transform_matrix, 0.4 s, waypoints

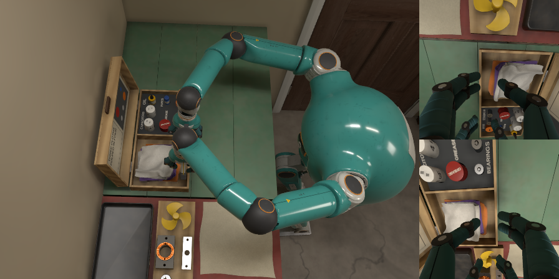R 577 -7 894, 6 5 -100, -100 2 -6, 30, tips 0 -24 146, 12 23 147, -12 23 147. L 584 106 894, 6 -5 -100, 100 -2 6, 30, tips 0 24 145, 12 -23 146, -12 -23 147. Base. Camera 539 601 2126, -3 -44 -90, -100 0 4
right matrix: -0.019 -0.998 0.057 0.577 -0.998 0.022 0.052 -0.007 -0.053 -0.056 -0.997 0.894; gripper: 0.030; thumb: 0.000 -0.024 0.146; index: 0.012 0.023 0.147; middle: -0.012 0.023 0.147
left matrix: 0.022 0.998 0.058 0.584 0.998 -0.019 -0.054 0.106 -0.052 0.059 -0.997 0.894; gripper: 0.030; thumb: 0.000 0.024 0.145; index: 0.012 -0.023 0.146; middle: -0.012 -0.023 0.147
base: 0.000 0.000 0.000

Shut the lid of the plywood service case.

right matrix: -0.019 -0.998 0.052 0.571 -0.998 0.021 0.051 -0.011 -0.052 -0.051 -0.997 0.906; thumb: 0.000 -0.023 0.146
left matrix: 0.022 0.998 0.052 0.578 0.998 -0.020 -0.053 0.110 -0.052 0.053 -0.997 0.906; thumb: 0.000 0.023 0.145
